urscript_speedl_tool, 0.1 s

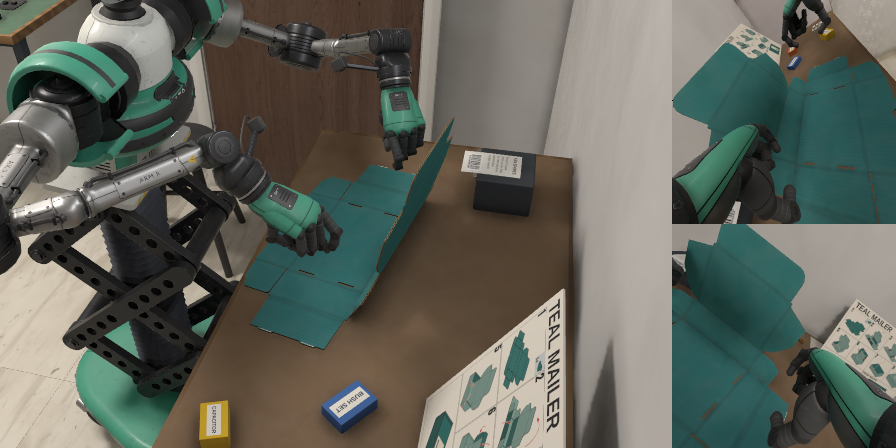R -62 724 840, 9 99 8, 95 -6 -30, 36, tips 15 12 111, 15 82 113, 6 44 74, -10 40 66, -22 39 60. L 93 749 1124, 0 100 0, -17 0 99, 32, tips 16 -14 108, 16 -79 109, 6 -43 74, -10 -41 66, -21 -39 60. Base. Camera 861, -1 63 78, 100 2 0

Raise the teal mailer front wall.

speedl(in_tool([0.000, 0.000, 0.000, 0.00, 0.00, 0.00]), a=5) # right
rq_move(159) # right
set_thumb([0.000, 0.000, 0.000]) # right
set_index([0.000, 0.000, 0.000]) # right
set_middle([0.000, 0.000, 0.000]) # right
set_ring([0.000, 0.000, 0.000]) # right
set_little([0.000, 0.000, 0.000]) # right
speedl(in_tool([0.000, 0.000, 0.000, 0.00, 0.00, 0.00]), a=5) # left
rq_move(170) # left
set_thumb([0.000, 0.000, 0.000]) # left
set_index([0.000, 0.000, 0.000]) # left
set_middle([0.000, 0.000, 0.000]) # left
set_ring([0.000, 0.000, 0.000]) # left
set_little([0.000, 0.000, 0.000]) # left
set_base([-0.005, 0.002, -0.02])
